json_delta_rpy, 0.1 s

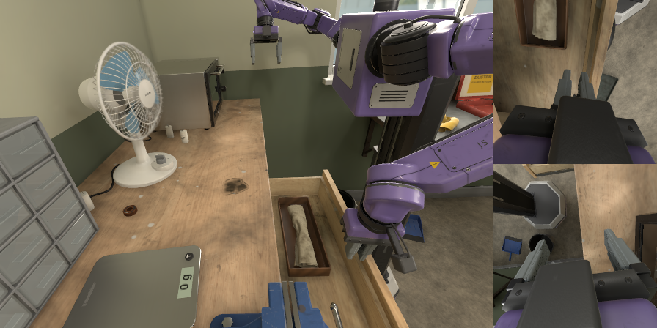R 386 -221 443, -3 37 -93, 99 15 3, 94. L 163 450 143, 5 -18 -98, -100 0 -5, 15. Base. Camera 340 810 592, 13 -84 -53, -99 -11 -5

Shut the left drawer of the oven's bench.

{"left": {"position": {"x": -20.8, "y": 2.6, "z": -1.5}, "rotation": {"roll": -0.8, "pitch": -0.7, "yaw": -1.4}, "grip": 0.09}}
